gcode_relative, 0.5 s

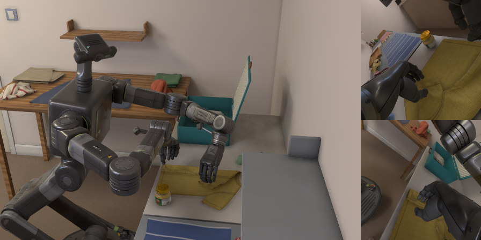R 364 -8 89, 0 0 -100, 8 100 0, 22, tips 15 28 124, 21 65 125, 4 65 125, -13 66 122, -28 68 109. L 547 -51 51, 0 0 -100, 39 92 0, 30, tips 15 -24 124, 21 -69 125, 4 -69 125, -12 -70 122, -28 -72 109. Base. Camera 636 -1375 951, -13 89 -44, 99 15 0

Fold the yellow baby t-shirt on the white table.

T1 G91 G1 X-4.8 Y32.0 Z-40.3 A0.1 B-0.2 C3.9 S22.3
T2 G91 G1 X1.5 Y0.4 Z-15.8 A0.0 B0.1 C-1.7 S29.4
